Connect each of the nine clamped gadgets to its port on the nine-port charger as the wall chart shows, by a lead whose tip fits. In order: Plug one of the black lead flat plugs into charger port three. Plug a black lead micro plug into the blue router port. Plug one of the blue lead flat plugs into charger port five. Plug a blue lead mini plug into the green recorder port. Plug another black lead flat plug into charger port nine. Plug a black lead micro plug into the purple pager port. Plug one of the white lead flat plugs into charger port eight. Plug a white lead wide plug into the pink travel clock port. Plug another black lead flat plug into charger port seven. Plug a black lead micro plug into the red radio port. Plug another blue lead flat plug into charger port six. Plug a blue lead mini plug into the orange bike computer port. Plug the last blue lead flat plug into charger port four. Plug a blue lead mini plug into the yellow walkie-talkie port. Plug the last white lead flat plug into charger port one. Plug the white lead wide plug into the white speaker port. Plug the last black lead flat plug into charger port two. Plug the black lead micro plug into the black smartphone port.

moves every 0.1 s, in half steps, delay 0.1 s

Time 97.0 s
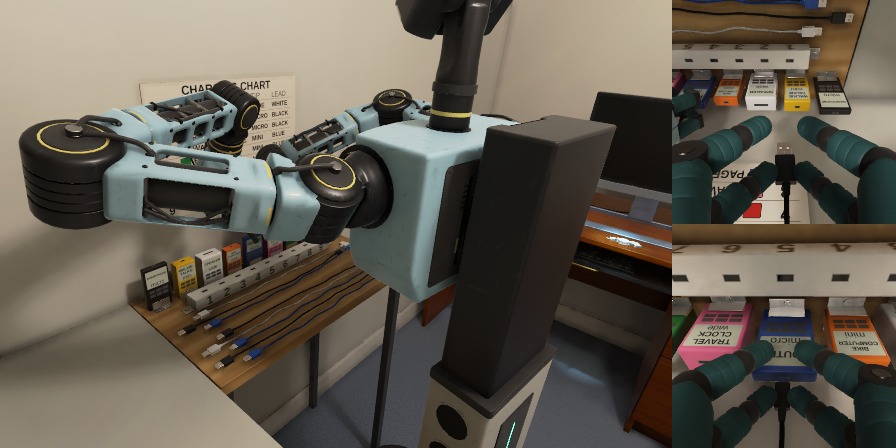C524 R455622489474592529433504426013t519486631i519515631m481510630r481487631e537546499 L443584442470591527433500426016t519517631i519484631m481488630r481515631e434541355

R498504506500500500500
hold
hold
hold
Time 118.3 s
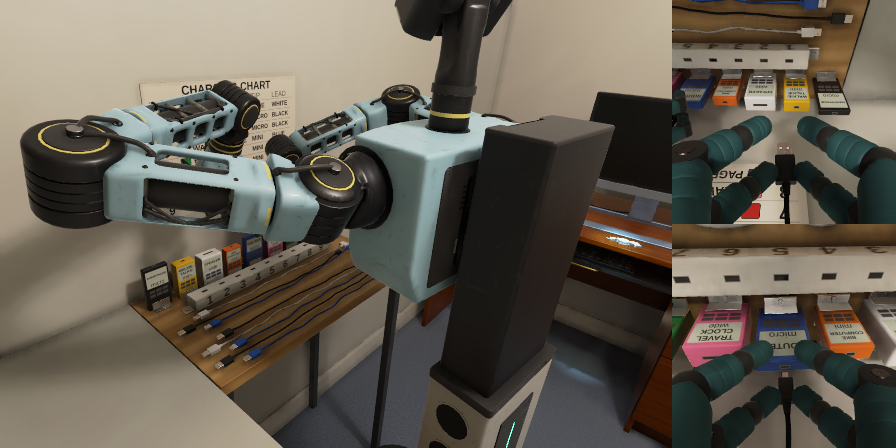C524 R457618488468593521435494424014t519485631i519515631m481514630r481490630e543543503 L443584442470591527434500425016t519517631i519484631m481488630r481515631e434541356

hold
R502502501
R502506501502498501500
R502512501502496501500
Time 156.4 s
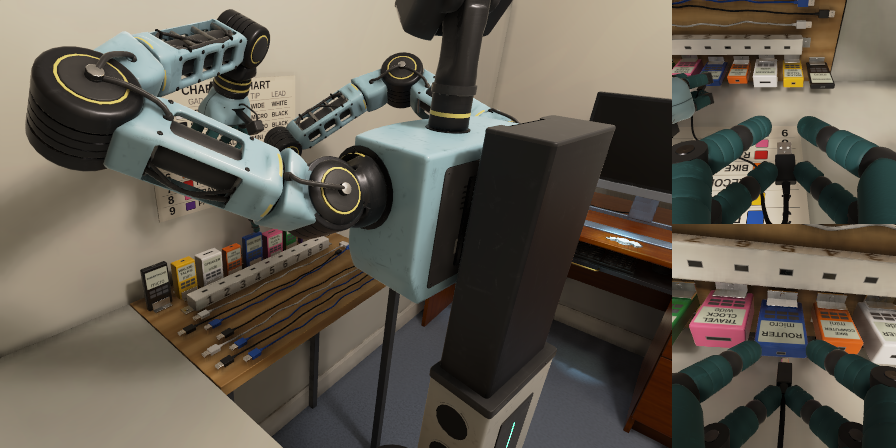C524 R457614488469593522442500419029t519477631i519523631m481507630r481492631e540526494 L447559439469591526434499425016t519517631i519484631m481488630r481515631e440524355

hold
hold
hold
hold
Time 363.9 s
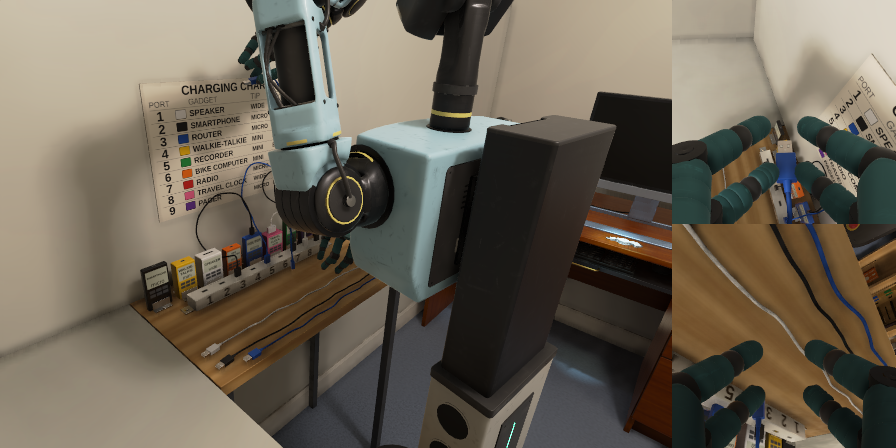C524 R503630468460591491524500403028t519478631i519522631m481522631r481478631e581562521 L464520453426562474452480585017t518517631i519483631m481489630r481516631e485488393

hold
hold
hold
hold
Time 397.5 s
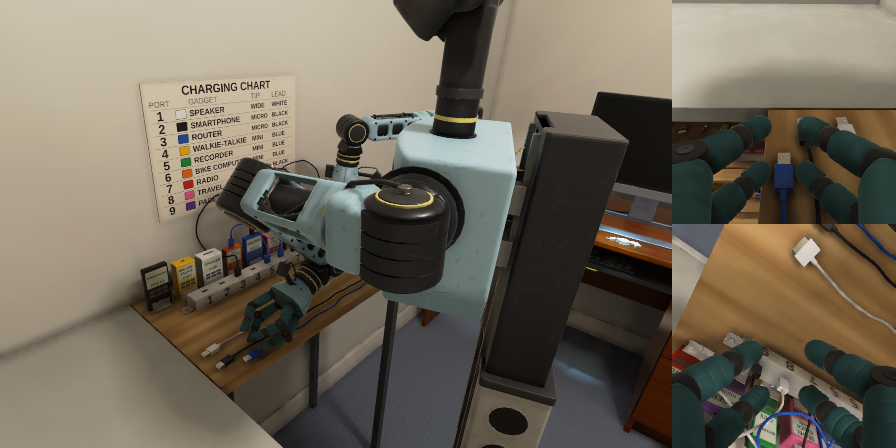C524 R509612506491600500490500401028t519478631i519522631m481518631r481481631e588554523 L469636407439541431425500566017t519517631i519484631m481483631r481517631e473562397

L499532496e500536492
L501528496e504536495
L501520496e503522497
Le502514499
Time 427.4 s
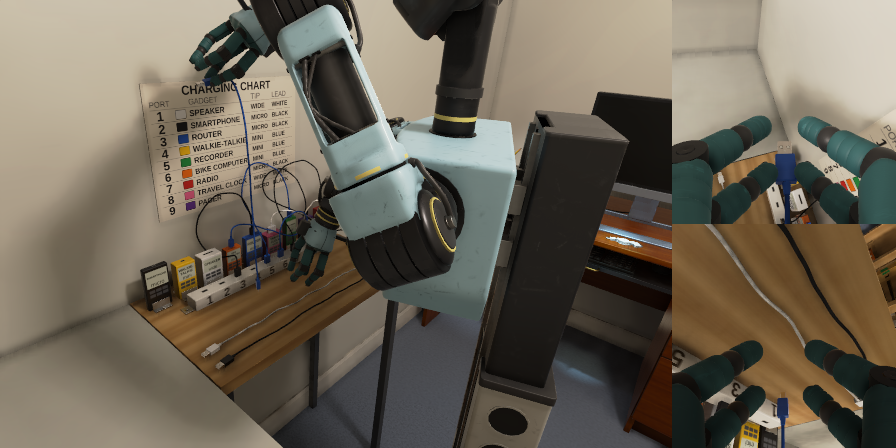C524 R486629452460591491524500403028t519478631i519522631m481522631r481478631e542566524 L447520437427562473452480585017t519517631i519484631m481488630r481516631e492498376

hold
R471502494500488500500
R438504490500478500500
R416506488500474500500
R415506486500476500500
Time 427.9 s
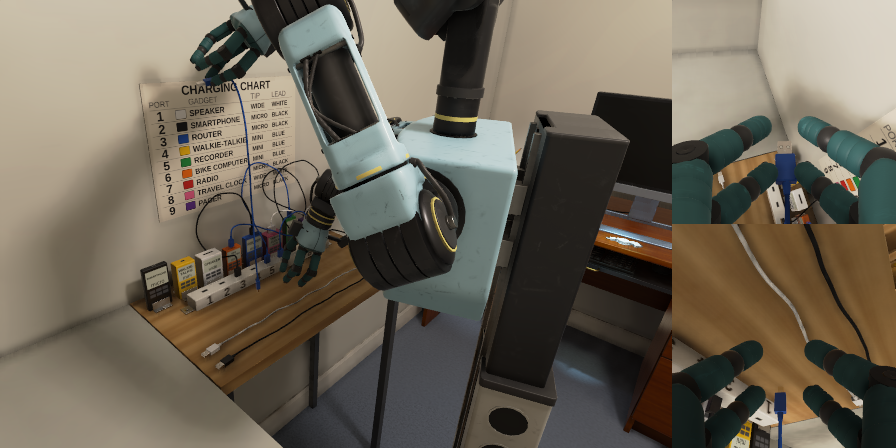C524 R480630452461591488531500405028t519478631i519522631m481522631r481478631e540566524 L447520437427562473452480585017t519517631i519484631m481488630r481516631e492498376

R430504484499484502500
R449502483
R472500488
R488500492
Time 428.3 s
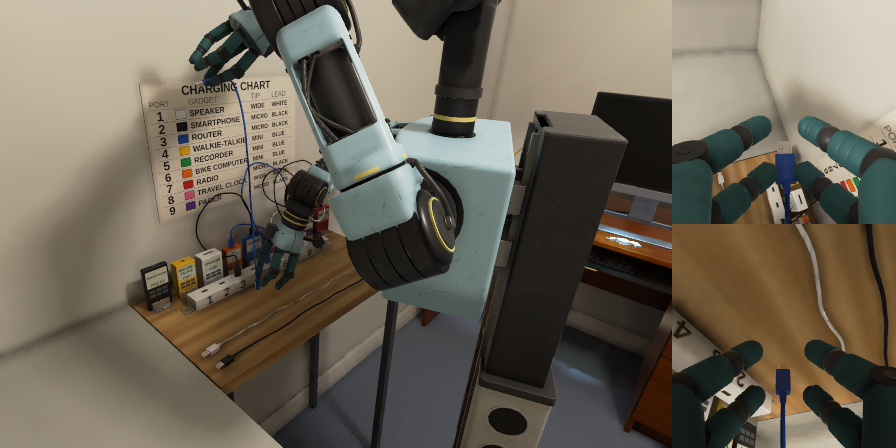C524 R468631449462591484539500408028t519478631i519522631m481522631r481478631e532566520 L447520437427562473451480585017t519517631i519484631m481488630r481516631e492498376

R497500497500500500500 L503498497
hold
hold
hold
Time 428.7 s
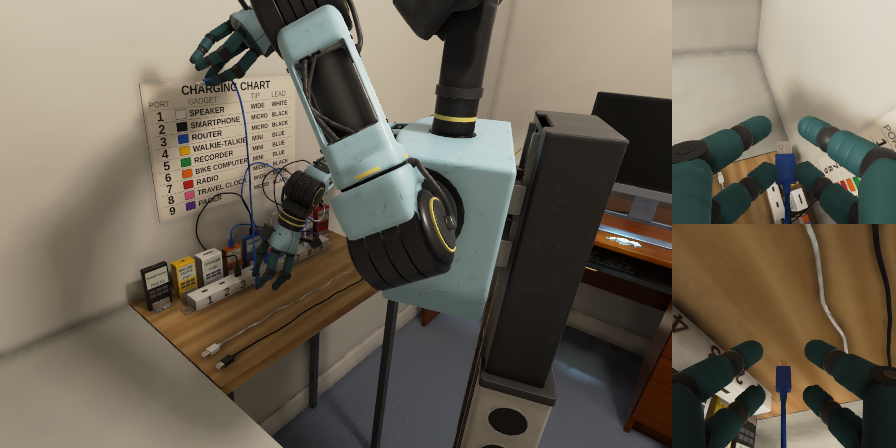C524 R467631449462591484540500408028t519478631i519522631m481522631r481478631e530566520 L447520437427562473452480585017t519517631i519484631m481488630r481516631e492498376

R501498496
R499498496500502500500
hold
R499500498
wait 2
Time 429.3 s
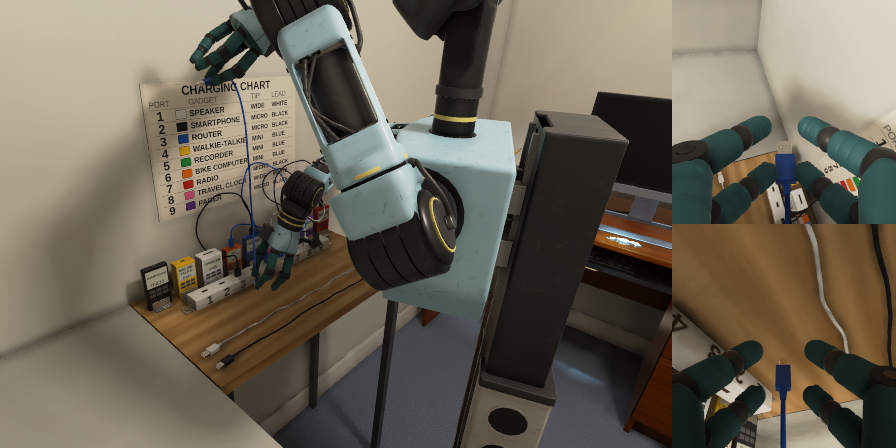C524 R467631449462591484539500408028t519478631i519522631m481522631r481478631e530566519 L447520437427562473451480585017t519517631i519484631m481488630r481516631e492498376

hold
R499498498502504501500
R499498498502506501500
hold
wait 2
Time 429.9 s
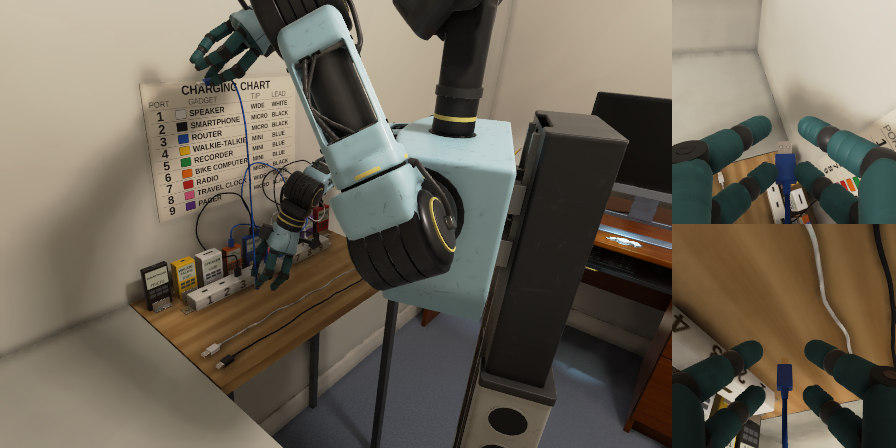C524 R466631449462591485536500407028t519478631i519522631m481522631r481478631e529566519 L447520437427562473452480585017t519517631i519484631m481488630r481516631e492498376

Rm500492500r500508500
Rm500490500r500511499
Rm500490499r500511499
Rm500489498r500511498
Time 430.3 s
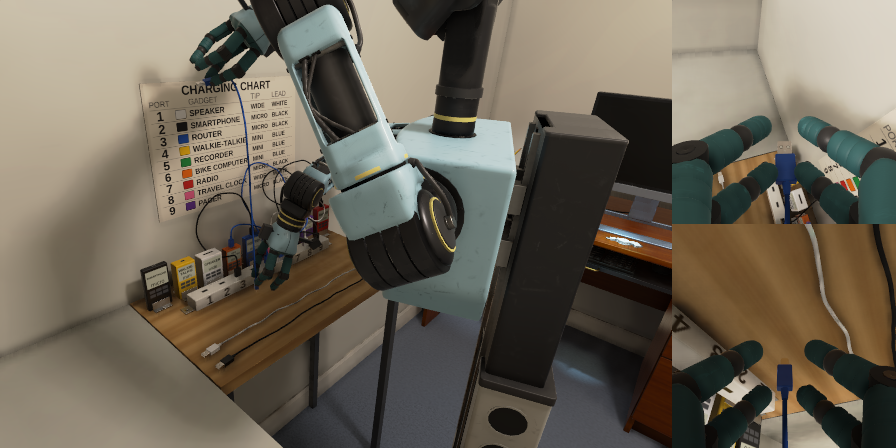C524 R466631449462591486536500407028t519478631i519522631m481515631r481485631e529566519 L447520437427562473452480585017t519517631i519484631m481488630r481516631e492498376

Rm500491498r500509498
hold
R501500496m500492498r500507498
Rm500488496r500511496
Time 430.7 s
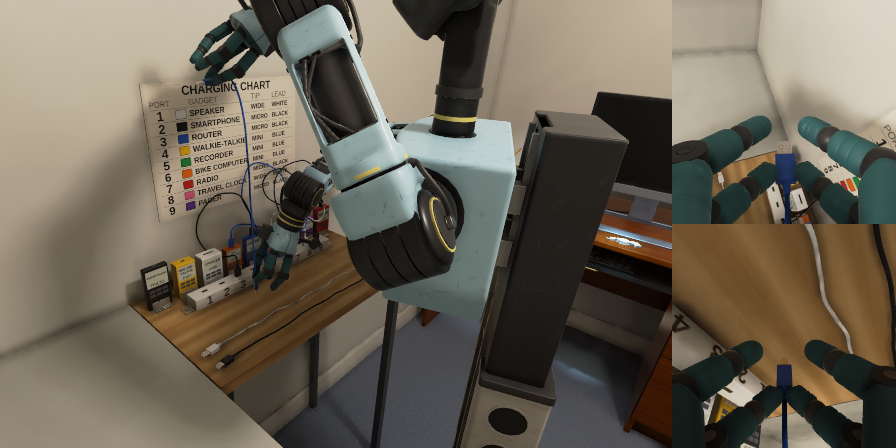C524 R466631449462591486536500407028t519478631i519522631m481509631r481491630e529566519 L447520437427562473452480585017t519517631i519484631m481488630r481516631e492498376

Rm500487496r500513495
R501498498m500486494r500514494
Rm500484492r500515493
Rr500516492
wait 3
R499498496500502500500 L499500496502498499500
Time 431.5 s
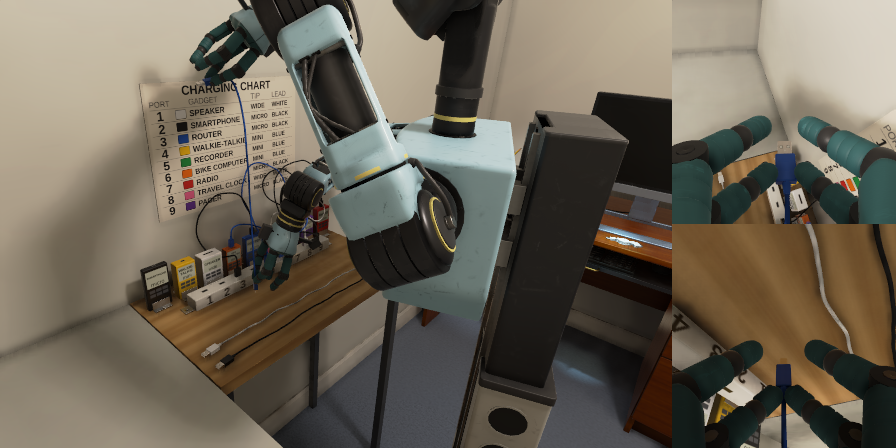C524 R466631449462591486536500407028t519478631i519522631m481508631r481491631e529566519 L447520437427562473452480585017t519517631i519484631m481488630r481516631e492498376

R495488488500510500500 L492508485511490497500
R490478478500520500500 L483518474520480495500
R484468470501528498500 L475524466529472494500
R482466468501530498500 L473526463531468492500
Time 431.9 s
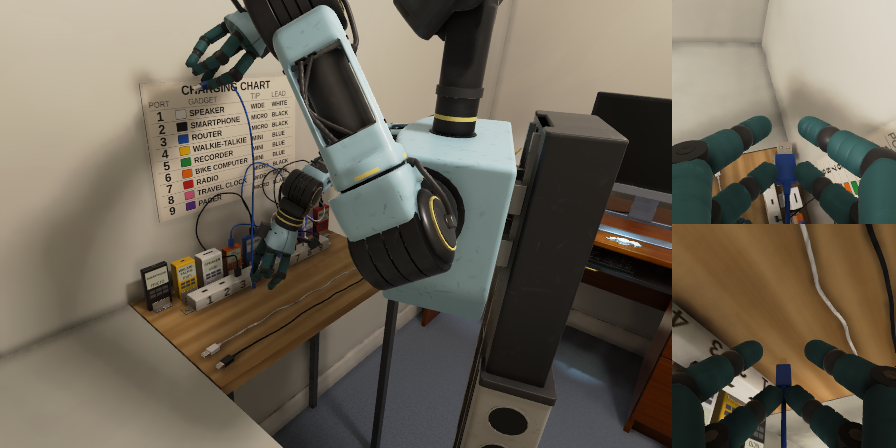C524 R465629447461591488529500404028t519478631i519522631m481508631r481491631e527566518 L445522435430566472445475580017t519517631i519484631m481488630r481516631e490498375

R480466467501530498500e453492468 L473526463531466492500
R482466470501530498500e454488466 L475528466531466492500
R480466469499530498500 L476526466531468492500
R480466469499530498500 L475526466531468492500e476506466
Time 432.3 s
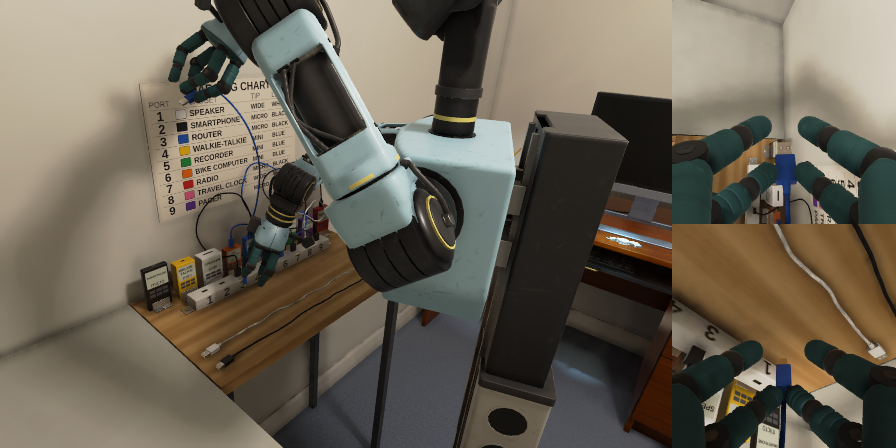C524 R461623442461592496511500401028t519478631i519522631m481508631r481491631e519565512 L440527429438574473430464561017t519517631i519484631m481488630r481516631e485499370

R480466469499530498500 L475528466531468492500e476506466
R477466471500532500500 L475528466531468492500e477508464
R477466472500532500500 L476528466531468492500e473510463
R475468472500530500500 L478528469531468492500e474512461
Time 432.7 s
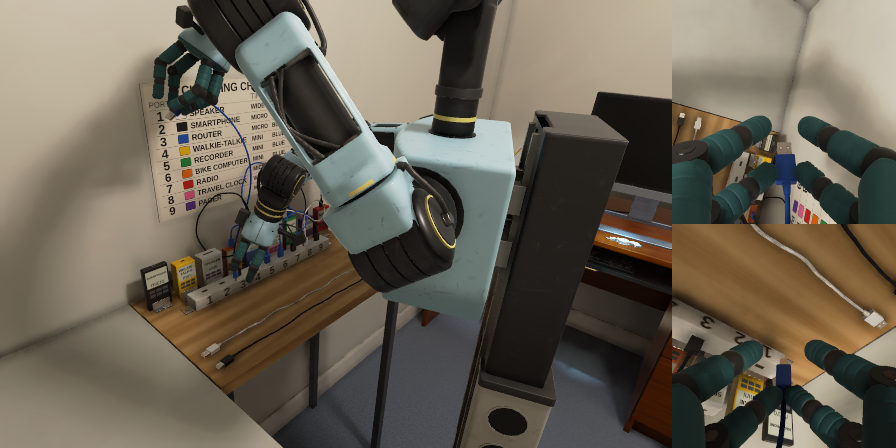C524 R457617437462592502492499400028t519478631i519522631m481508631r481491631e512564506 L436532424447581477418458539017t519517631i519484631m481488630r481516631e481500363

R472468473501530498500 L478528469529468492500e476512460
R469470478501530498500 L476528468529468492500
R466474488499530498500 L476528468531468492500
R464480496498530499500 L478528469531468492500
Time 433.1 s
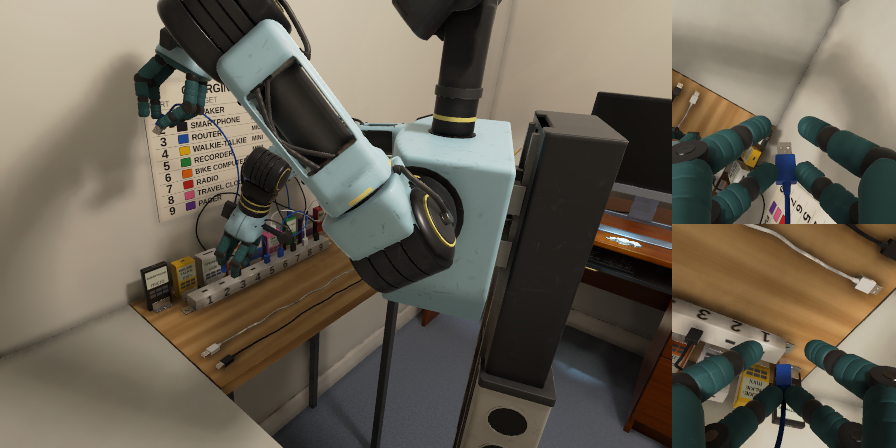C524 R452612433464593509474499403028t519478631i519522631m481508631r481491631e505562498 L431538419455588483411457514017t519517631i519484631m481488630r481516631e476502356

R461484505498530499500 L479528471531468492500
R461488512500530500500 L479528471531468492500
R462490516501530498500 L477528472531468492500
R461492518501532498500 L477528472531468492500
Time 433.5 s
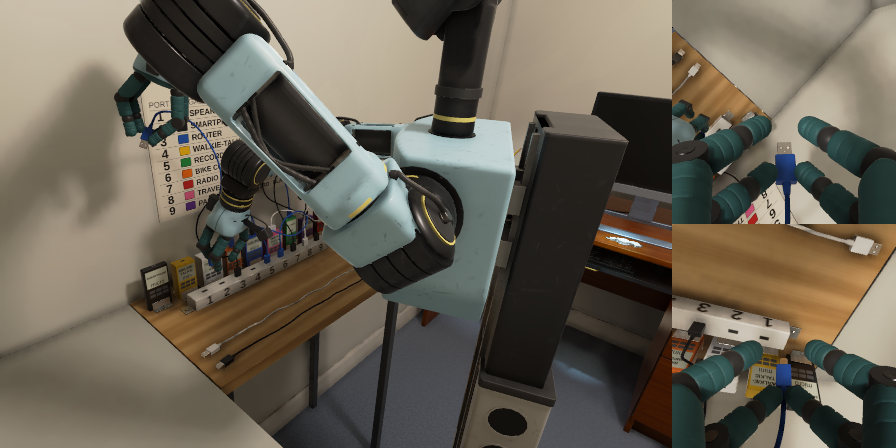C524 R445609434468594515457499410028t519478631i519522631m481508631r481491631e502561493 L427543414462592492409461488017t519517631i519484631m481488630r481516631e473505348

R463492520501532498500 L477528472529468492500e490518455
R462494522500530500500 L479530471529468492500
R461494528500526500500 L479528473531468492500
R456496535500522500500 L481528474531468492500
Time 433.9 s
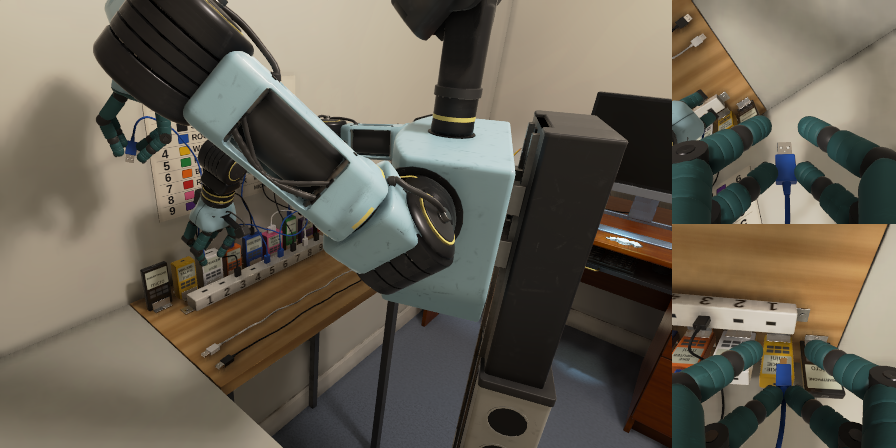C524 R438608438473594520441500420028t519478631i519522631m481508631r481491631e500560488 L423548409467594502412470464017t519517631i519484631m481488630r481516631e470508339

R450502544 L478528475531468492500
R447508547499506502500 L478528475531468492500
R452516544 L478528475531468492500
R460520538 L480528475531468494500
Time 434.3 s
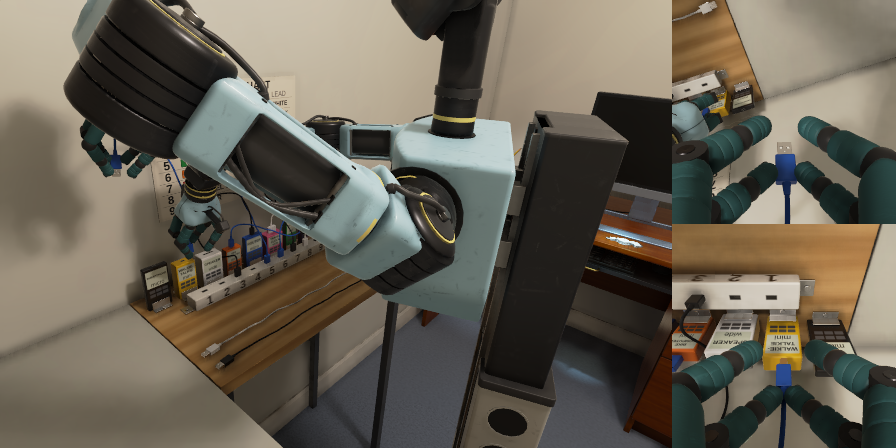C524 R429609445475594522434500425028t519478631i519522631m481508631r481491631e499560486 L418554405470594514420483443017t519517631i519484631m481488630r481516631e469513330

R471522529 L479528477531468494500e502524457
R481522522 L481526478529470494500
R490516512 L488516484520478495500
L496506493509490496500
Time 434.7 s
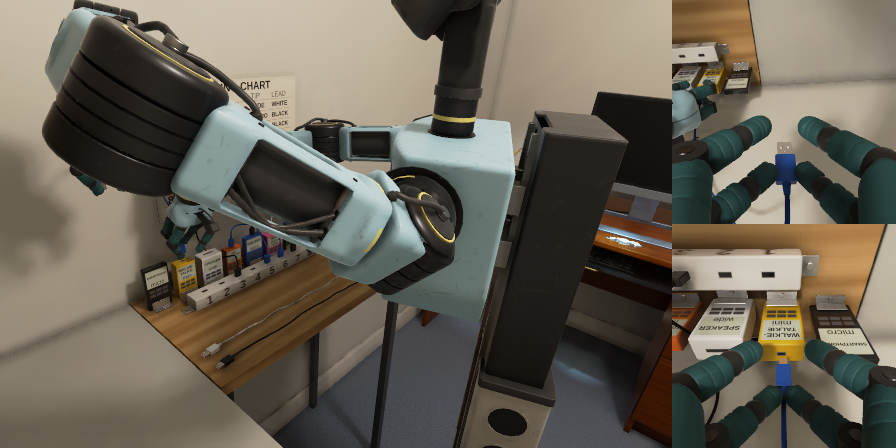C524 R424613450475594522434500425028t519478631i519522631m481508631r481491631e498561485 L414559401470592525432498427017t519517631i519484631m481488630r481516631e469517322

hold
hold
hold
hold
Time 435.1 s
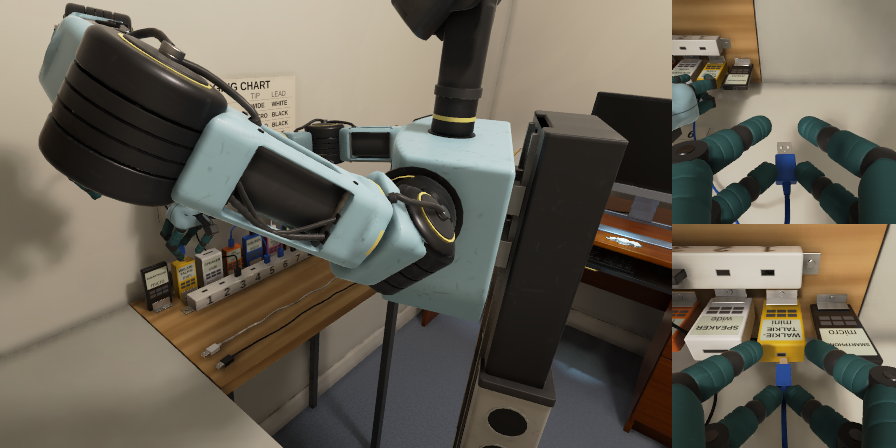C524 R423614451474594522435500424028t519478631i519522631m481508631r481491631e498562485 L414559401470592527434500425017t519517631i519484631m481488630r481516631e469518320

hold
R504498501 L504500501
L505500504
hold
hold
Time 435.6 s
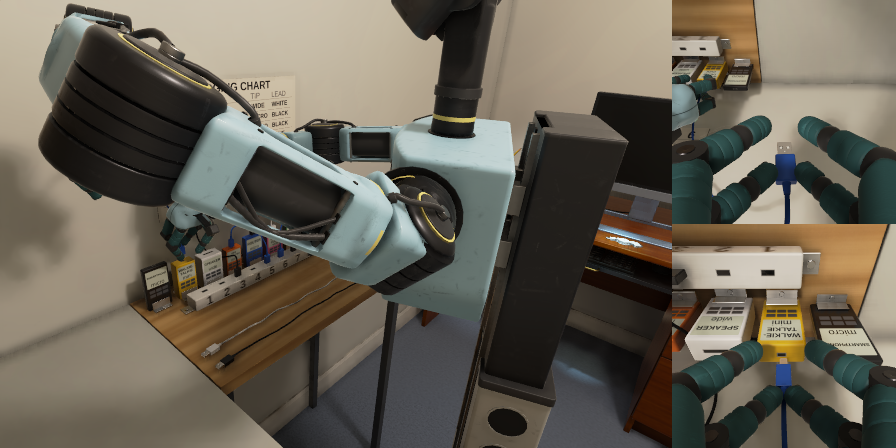C524 R423614451474594522435500424028t519478631i519522631m481508631r481491631e498562485 L414559401470592527434500425017t519517631i519484631m481488630r481516631e469518320

hold
hold
R505508504501496504500
R507516506502492509500e509504519
R504518509502494509500
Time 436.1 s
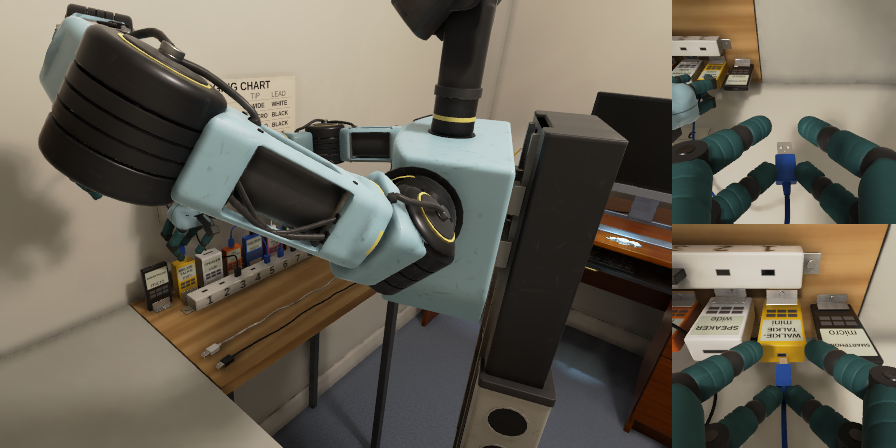C524 R423615451473594522435499424028t519478631i519522631m481508631r481491631e499562486 L414559401470592527434500425017t519517631i519484631m481488630r481516631e469518320

R499514510
R495508509
R496506505
R499506502
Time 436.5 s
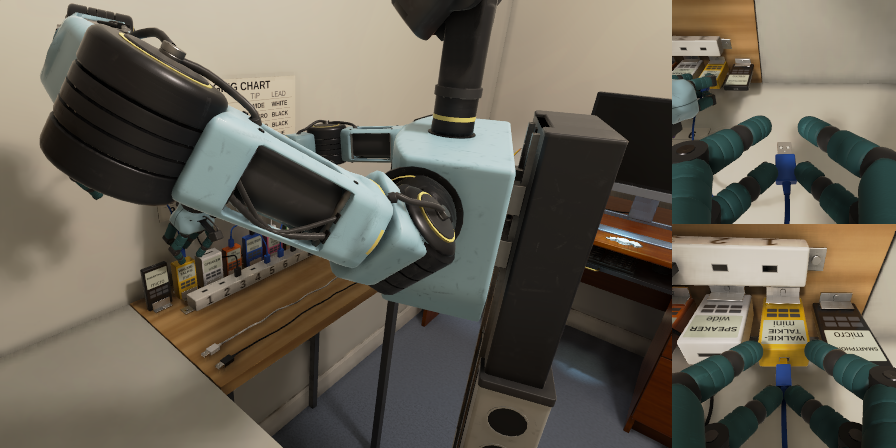C524 R423617452470593522437498422028t519478631i519522631m481508631r481491631e500563488 L414559401470592527434500425017t519517631i519484631m481488630r481516631e469518320

R502508501
R504512501
R504516501
R504522501
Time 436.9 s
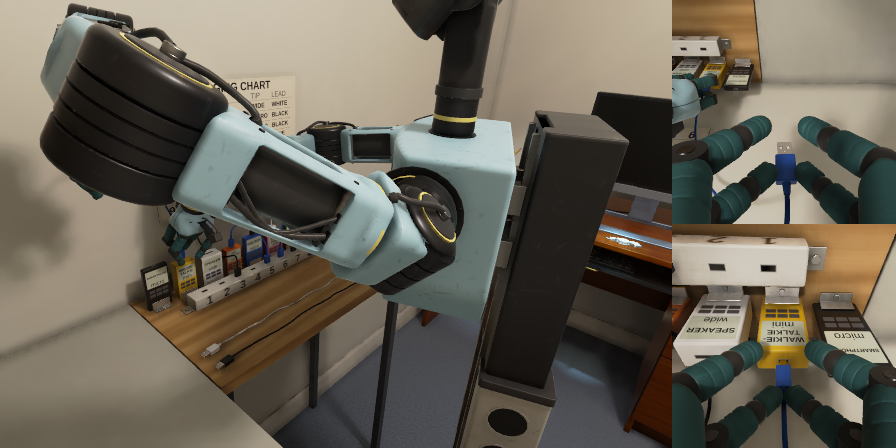C524 R423618452469592522437498422028t519478631i519522631m481508631r481492631e500563488 L414559401470592527434500425017t519517631i519484631m481488630r481516631e469518320

R504526501m500494497r500507497
Rm500491495r500510495
Rm500489494r500513493
R502506501m500485493r500515493
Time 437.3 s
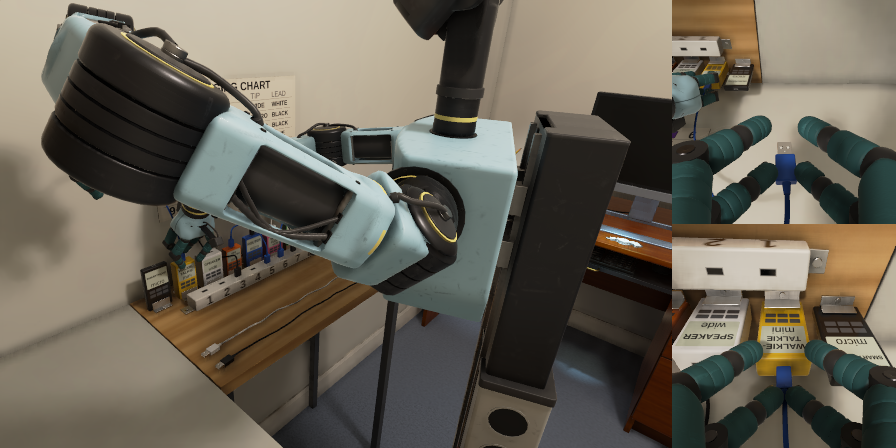C524 R423620452469592523437498422028t519478631i519522631m481509630r481492630e500564487 L414559401470592527434500425017t519517631i519484631m481488630r481516631e469518321

R502498501m500485493
Rr500513494
hold
hold
